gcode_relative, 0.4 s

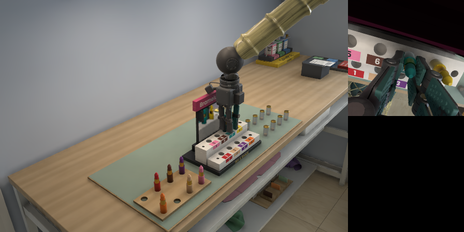R 669 -177 969, 0 -1 -100, 0 -100 1, 18. Base. Camera 82 685 1519, 63 -64 -44, -73 -68 -5

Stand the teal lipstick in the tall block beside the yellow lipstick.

G91 G1 X-0.5 Y-0.4 Z-5.3 A0.0 B0.0 C0.0 S0.0
